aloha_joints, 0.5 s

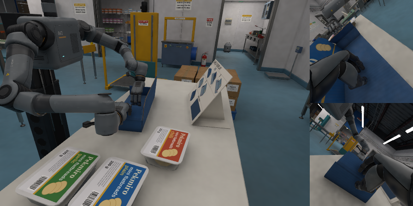R joints 12 47 -2 83 121 -91 -85, 486 -268 80, 0 60 -80, 0 80 60, 30, tips 17 24 124, 26 69 124, 6 71 124, -15 70 121. L joints 49 50 -69 108 82 -48 -32, 480 25 19, 1 1 -100, 0 100 1, 22, tips 17 -28 123, 25 -66 124, 6 -67 124, -14 -68 121. Torso joints 714. Base. Camera 716 -943 476, -11 90 -42, 99 13 3
[0.849, 0.878, -1.196, 1.888, 1.432, -0.836, -0.564, 0.23, 0.017, -0.028, 0.123, 0.025, -0.066, 0.124, 0.006, -0.067, 0.124, -0.014, -0.068, 0.121, 0.215, 0.813, -0.039, 1.444, 2.106, -1.595, -1.487, 0.31, 0.017, 0.024, 0.124, 0.026, 0.069, 0.124, 0.006, 0.071, 0.124, -0.015, 0.070, 0.121, 0.714, 0.000, 0.000, 0.000]

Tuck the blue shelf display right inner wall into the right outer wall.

[0.837, 0.870, -1.202, 1.867, 1.441, -0.824, -0.588, 0.25, 0.017, -0.027, 0.124, 0.025, -0.067, 0.124, 0.006, -0.067, 0.124, -0.014, -0.068, 0.122, 0.220, 0.804, -0.047, 1.444, 2.100, -1.588, -1.484, 0.32, 0.017, 0.024, 0.124, 0.025, 0.072, 0.126, 0.006, 0.070, 0.125, -0.014, 0.070, 0.121, 0.714, 0.000, 0.000, 0.000]
